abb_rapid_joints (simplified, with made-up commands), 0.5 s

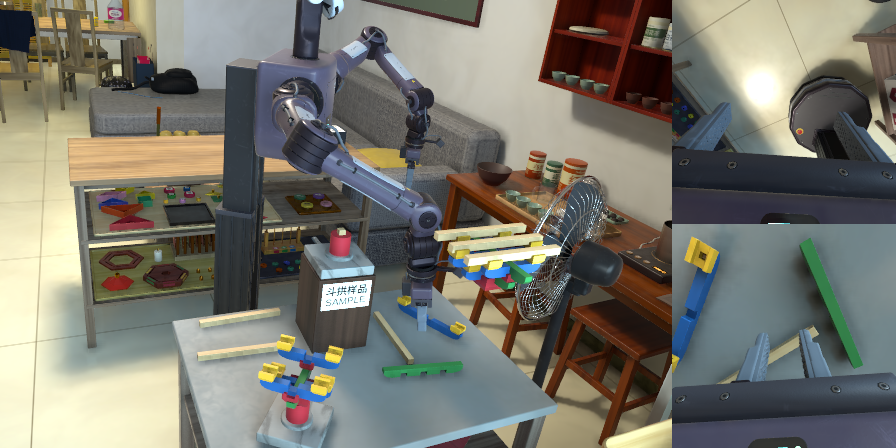R joints 93 75 -120 93 -54 -2 -72, 463 -440 96, 16 2 -99, -1 -100 -3, 31. L joints -46 119 26 118 -59 7 137, 398 332 177, 0 0 -100, 0 -100 0, 110. Torso joints 789. Base. Camera 349 -1645 854, -9 91 -41, 98 14 10
T_ROB_R: MoveAbsJ [93.4,74.8,-119.8,93.1,-53.9,-2.1,-71.5], v10, fine, tool0;
T_ROB_R: g_MoveTo 31.2;
T_ROB_L: MoveAbsJ [-46.3,119.3,25.7,117.8,-59.4,6.7,137.4], v10, fine, tool0;
T_ROB_L: g_MoveTo 110.0;
Set_torso [788.7];
Set_base [0.0,0.0,0.0];

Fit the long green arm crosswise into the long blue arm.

T_ROB_R: MoveAbsJ [90.6,81.3,-122.0,85.9,-44.5,5.5,-102.7], v150, fine, tool0;
T_ROB_L: MoveAbsJ [-46.5,119.5,25.7,117.6,-59.3,6.8,137.4], v10, fine, tool0;
Set_base [-0.1,0.0,0.0];
